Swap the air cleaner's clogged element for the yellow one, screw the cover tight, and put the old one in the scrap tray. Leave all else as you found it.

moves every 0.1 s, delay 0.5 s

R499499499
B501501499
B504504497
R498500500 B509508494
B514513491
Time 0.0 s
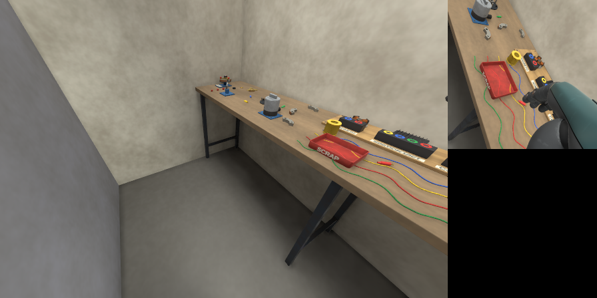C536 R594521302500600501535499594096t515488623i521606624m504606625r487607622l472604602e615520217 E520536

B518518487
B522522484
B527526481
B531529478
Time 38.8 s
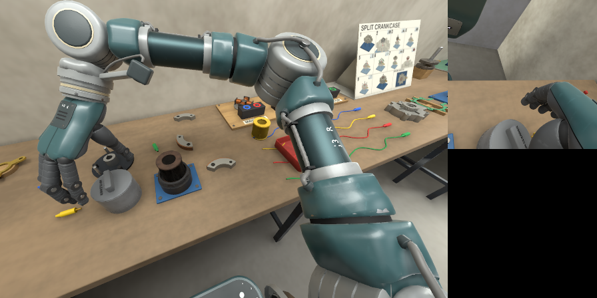C545 R447560294500600499455499411096t515490624i521602625m504606625r487607622l472601604e537526324 E480545

R518500508500523500500e529496484
R508501504500511499500e514498492
hold
hold
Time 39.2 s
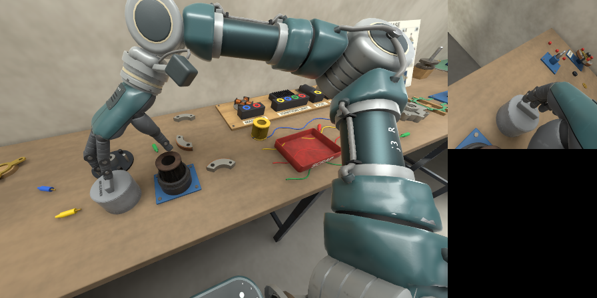C545 R463559302499600500410499455096t515488623i522606624m504606625r487607622l472604603e568520316 E480545

hold
R500509498t500506501i499491501m500495500r500495500l500497502
R500519498
R500525499t500507501i500493501m500495500r500495500l500497502
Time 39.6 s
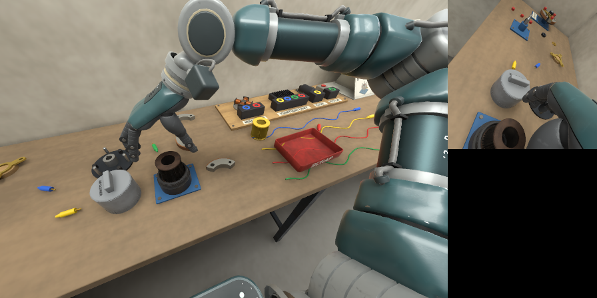C545 R470559305499600499402499483096t515488623i522606624m504606625r487607622l472604602e575519311 E480545

R499523499i500494500m500495500r500495500l500497502
R499514499i500494500m500495500r500495500l500496502
Ri500495500m500495500r500495500l500496502
R500500499i500495500m500495500r500495500
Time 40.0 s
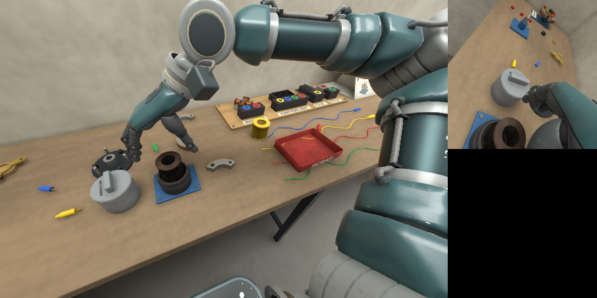C545 R470561305500600500402500482096t515490624i521600625m504603625r487604622l472602603e576520312 E480545

Rt499501499i500495500m500495500r500495500l500497501
Rt499504500i500495500m500495500r500495500l500496502
Rt500505500i500495500m500495500r500495500l500498501
Rt500504500i500495500m500495500r500495500l500495502
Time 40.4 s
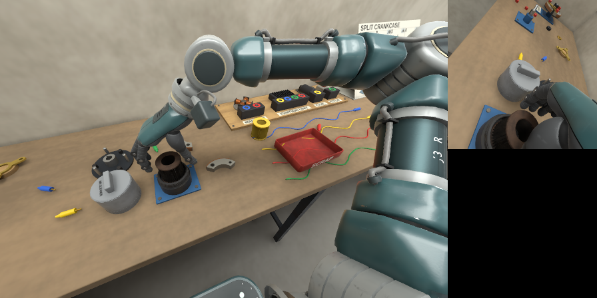C545 R470569305500600499402499482082t516497626i521591625m504597625r487597622l472598606e576522313 E480545

Rt500504500i500495500m500495500r500495500l500492501
Rt500504500i500495500m500495500r500495500l500496501
Rt500504500i501500500m500495500r500495500l500496500
Rt500504500i500501500m500495500r500495500l500495500
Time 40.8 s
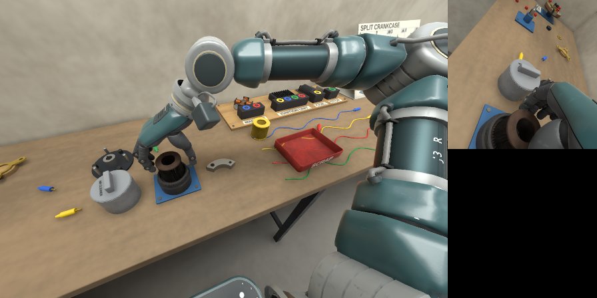C545 R471569305500600500402499482074t515499625i521585625m504591625r487591622l472593608e576523313 E480545

Rt500504500m500495500r500495500
Rt500504500m500495500r500495500l500496500
Rt500504500m500501500r500495500l500496500
Rt500505500m500501500r500495500l500496500
